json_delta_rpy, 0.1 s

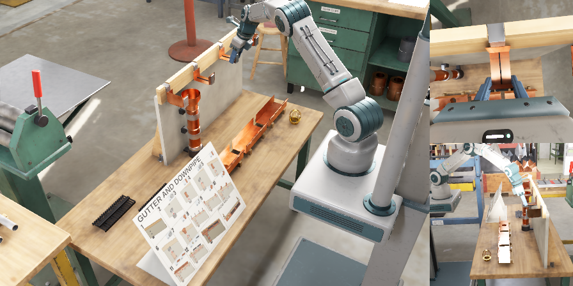R 683 -346 339, 36 -1 -93, -1 -100 1, 43. Base. Camera -133 1072 1211, 43 -64 -64, -85 -53 -4

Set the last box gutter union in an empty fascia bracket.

{"arm": {"position": {"x": 0.4, "y": -0.6, "z": -1.1}, "grip": 0.30}}
